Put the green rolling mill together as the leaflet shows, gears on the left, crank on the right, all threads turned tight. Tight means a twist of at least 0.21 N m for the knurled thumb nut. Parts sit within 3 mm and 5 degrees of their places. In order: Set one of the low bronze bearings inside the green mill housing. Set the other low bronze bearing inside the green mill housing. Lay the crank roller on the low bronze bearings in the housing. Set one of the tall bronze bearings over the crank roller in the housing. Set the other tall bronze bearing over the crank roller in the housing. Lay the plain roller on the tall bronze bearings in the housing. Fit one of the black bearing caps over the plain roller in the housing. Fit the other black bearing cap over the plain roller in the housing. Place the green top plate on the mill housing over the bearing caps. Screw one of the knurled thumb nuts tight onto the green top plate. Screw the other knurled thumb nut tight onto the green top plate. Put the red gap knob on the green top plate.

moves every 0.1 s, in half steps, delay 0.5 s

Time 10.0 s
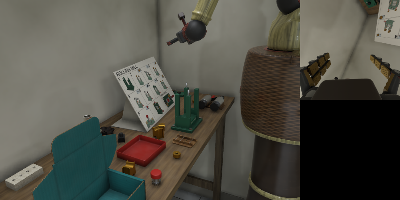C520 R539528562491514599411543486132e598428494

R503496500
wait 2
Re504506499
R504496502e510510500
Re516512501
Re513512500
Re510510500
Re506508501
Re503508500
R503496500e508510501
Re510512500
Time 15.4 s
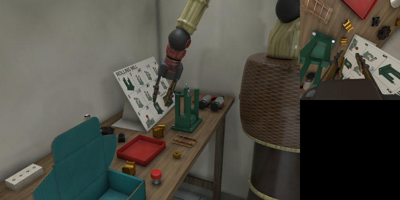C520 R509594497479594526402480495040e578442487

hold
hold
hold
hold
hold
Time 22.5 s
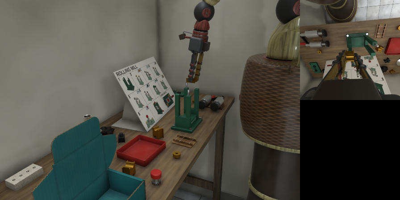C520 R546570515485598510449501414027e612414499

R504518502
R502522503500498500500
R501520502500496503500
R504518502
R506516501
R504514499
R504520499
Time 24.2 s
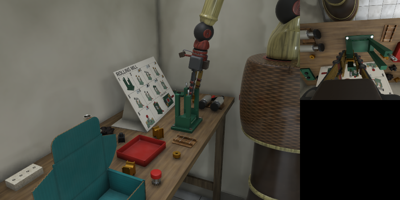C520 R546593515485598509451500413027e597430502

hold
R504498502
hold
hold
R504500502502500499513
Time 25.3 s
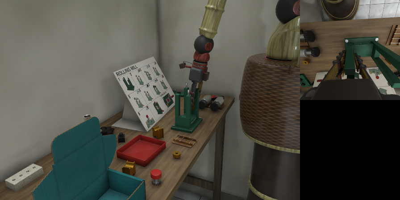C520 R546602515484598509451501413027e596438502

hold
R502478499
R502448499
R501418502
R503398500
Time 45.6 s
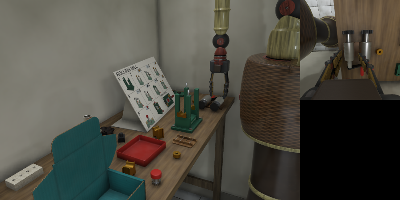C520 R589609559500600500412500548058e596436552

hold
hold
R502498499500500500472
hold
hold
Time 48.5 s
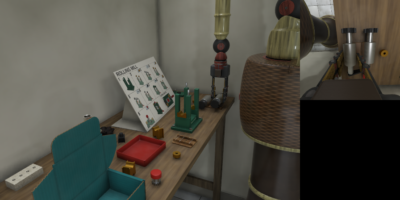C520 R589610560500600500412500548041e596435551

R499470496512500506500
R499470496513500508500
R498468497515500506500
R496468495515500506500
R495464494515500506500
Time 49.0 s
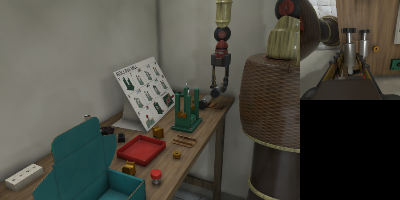C520 R589596560499600503412498548041e602424542

R492462493516500508500e545498434
R492462493516500508500
R492460489514500509500
R488456487516500511500
R487454482516500511500
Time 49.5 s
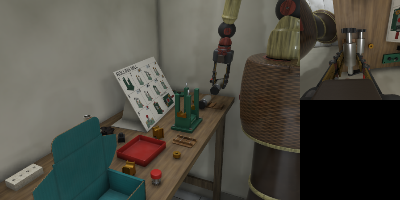C520 R589590559494599516413487547041e618424519

R486452481517498510500
R470438470518498514500e577508440
R455424454519498518500e581498454
R443420440510498520500
R438426431500496517500
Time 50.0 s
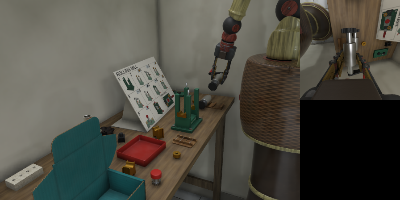C520 R586582556487594530414474544041e635426499

R436434428492494516500
R432440426489494516500
R431448422487494512500
R429452418485494514500
R428462417482494513500
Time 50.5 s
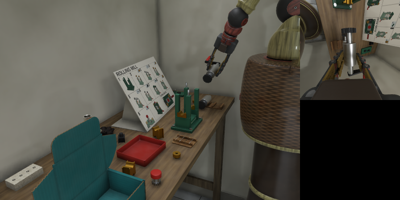C520 R575566544474587543419457539041e654425489

R428468417482494513500
R431480422487496510500
R440492430492496509500
R458514451494496509500
R477532472
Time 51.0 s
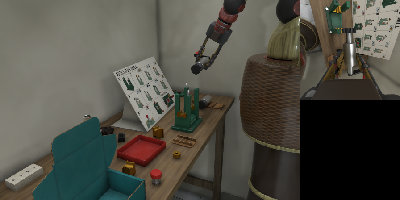C520 R557554524463587532422452540041e653418493

R493544488
R500548497
R503542500e472530499
R504532502e470520497
R503520500
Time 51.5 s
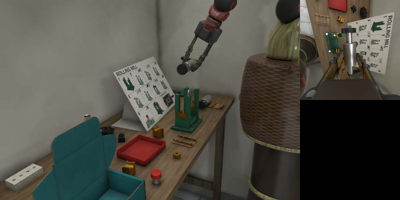C520 R541556506456587524424450542041e645423495

R506512501
R504498499e490506500
hold
hold
hold
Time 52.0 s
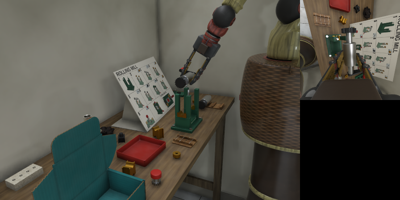C520 R540569505456587523424450542041e639430495

hold
hold
hold
R504488502
hold
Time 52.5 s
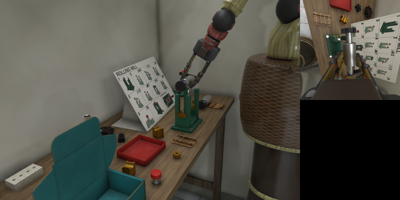C520 R541571505456587523424450542041e637430495

R506490501
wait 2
R503496500
R506506501501500502500
R508512501e489516498
R508514501e484510499
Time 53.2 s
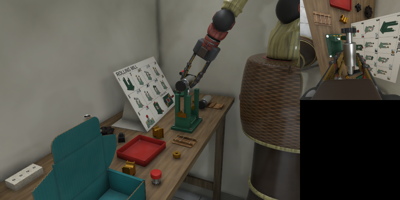C520 R541571506456587523424450542041e638430495

R507510500e486510501
R504508499
R503510500e483510498
R506518501e468508497
R506534501501500502500e451512494
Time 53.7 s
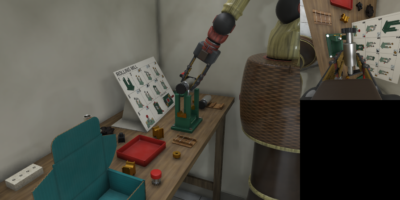C520 R541575506456587523424450542041e636432494

R504544499e435518494
R507550500
R507550500
R507544500
R506534501
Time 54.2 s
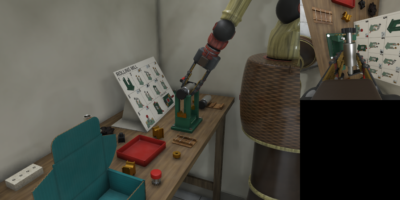C520 R541582506456586524424450541041e629435494

R506524501
R506518501
R507512500
R506504501
hold
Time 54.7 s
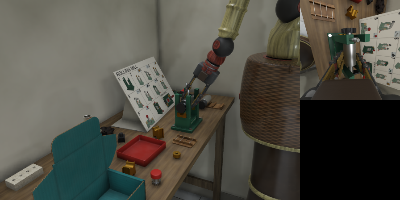C520 R541597506456587523424450541041e612441493

hold
hold
hold
R506492501
R506494501
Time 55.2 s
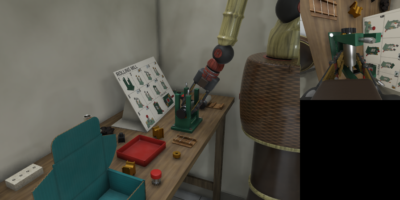C520 R541602506456587523424450541041e607443492

hold
hold
R504500502500500500526
hold
hold
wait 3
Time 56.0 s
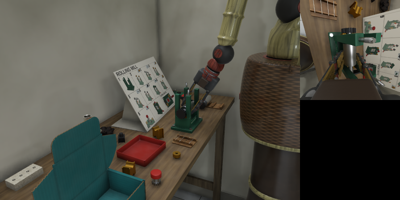C520 R541602506455586523424450541041e606443492

hold
hold
R503492500
R503466500
R503434500
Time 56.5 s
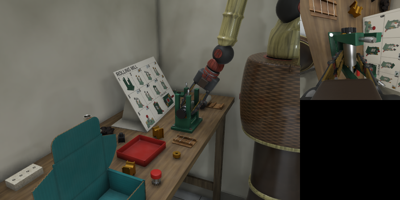C520 R541602506455586523424450541055e606444492

R501406502
R501392502
R501388502
R501392502499500498472
R500402500502500499500
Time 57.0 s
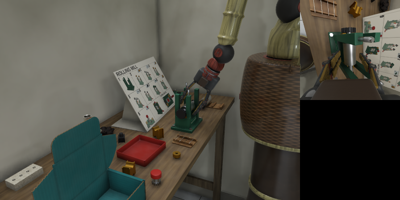C520 R541598506455586523424450541067e608438492

R495416496504498499500
R477434480509490498500
R456452461513480498500
R434476442516470498500
R424498432517462500500
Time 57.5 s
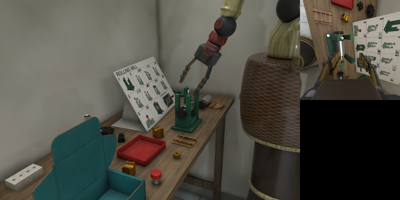C520 R542570506455587523424450541067e618414493

R423520430517456500500
R428536434519452498500
R436556441520450497500
R443570448524450495500
R455582456528452491500
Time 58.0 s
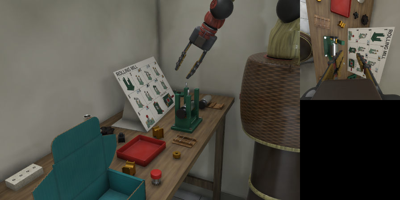C520 R530558496453585524418448522039e608408488

R464590465534456485500
R474596475540464477500
R481596484545472474500
R491588492544480472500e413590428
R500574497540488473500e436588438
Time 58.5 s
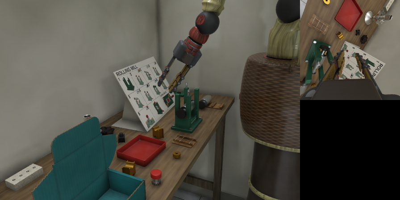C520 R512573480447583520416452475039e587422478

R508554501526496481500
R507538502513498490500
R505522504505498496500
hold
R502496499500500500500
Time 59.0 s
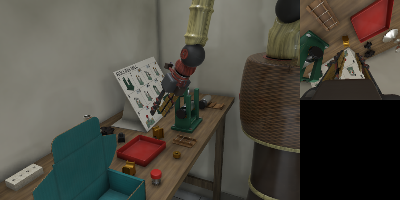C520 R505598475460583539419488442039e563443460

hold
hold
R503512498
R504528495498502501500
R505532496
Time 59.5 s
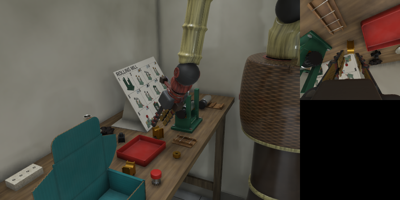C520 R506605475466582546420500440039e560449457

R502526499
R503520500
R503514500
R503506500
hold
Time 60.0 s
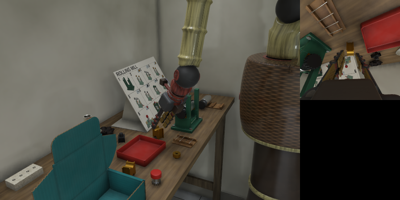C520 R506610474466582546419500441039e558454455

hold
R503496500500500500474
hold
hold
hold
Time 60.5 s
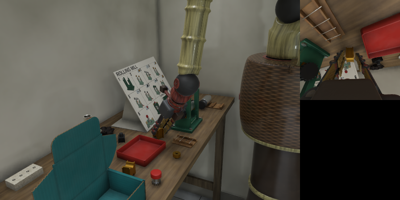C520 R506614474466582546419500441039e557458455

hold
hold
hold
hold
hold
hold
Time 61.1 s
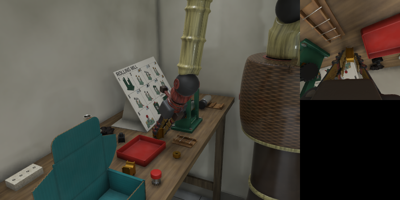C520 R506614474466582546419500441027e557457455

R504470502498498501500
R501442502494496505500
R501422502486492511500
R505416504478486514500
R510412507476484515500
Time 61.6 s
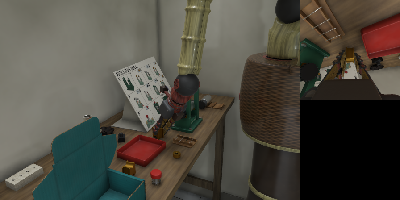C520 R506614474466582546419500441027e557457455

R513408510481484514500
R519406516486482511500
R526402521490482507500
R536404531498484504500
R543408540506486498500
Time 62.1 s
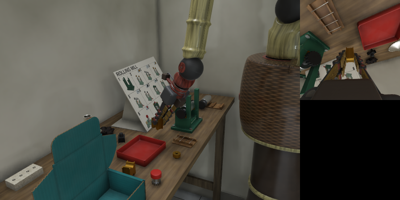C520 R506599474456584533425486435027e570439466

R550416547511488494500
R555422554515488494500
R563436560518488491500
R569446566519490488500
R576462571519492488500
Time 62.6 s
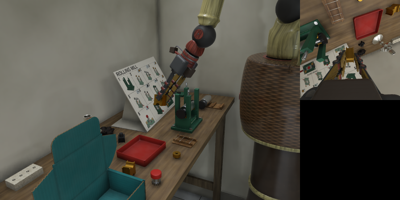C520 R513574480446583517437474426027e592419481

R577474572518492491500
R577490572516492495500
R574504569513492498500
R561522554507494500500e512516516
R540536537504494502500
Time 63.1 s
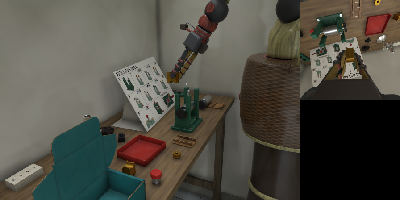C520 R529557495451584522445490417027e608404489

R520544520502496503500
R508540507
R504524502
R504508502
R506496501
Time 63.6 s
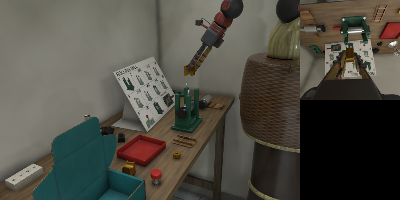C520 R547559512451583527451499413027e617405494

hold
hold
R503504500
R501514502
R503520500
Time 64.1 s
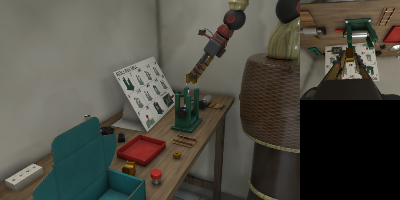C520 R548567514450582527452500412027e614411495

R503520500
R504518499500500500500
R503514500
R503516500
R504522502
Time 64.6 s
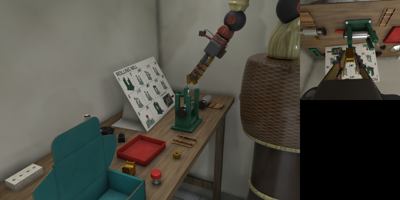C520 R548569514450582527452500412027e611413495

R506532501
R506544501
R506548501
R506546501
R506538501
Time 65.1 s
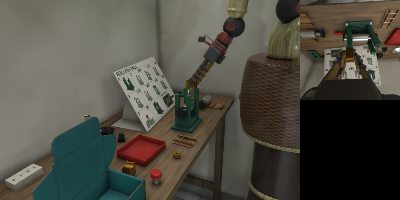C520 R548575513450582527452500412027e606418495

R506532501
R504524502
R504516502
R506508501
hold
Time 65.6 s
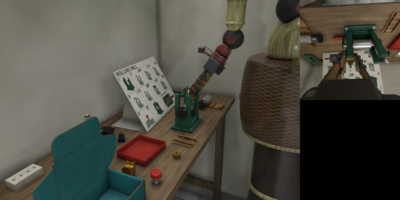C520 R548588513450582527452500412027e596429495

hold
hold
R504498502500502500512
hold
hold
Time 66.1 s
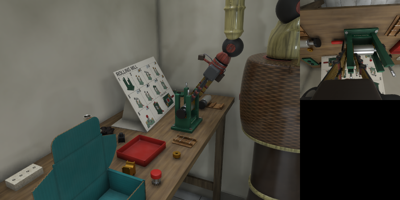C520 R548593513450582527452500412027e593433495

hold
R503498500500500500500
hold
R502488499
R503460500
R503430500
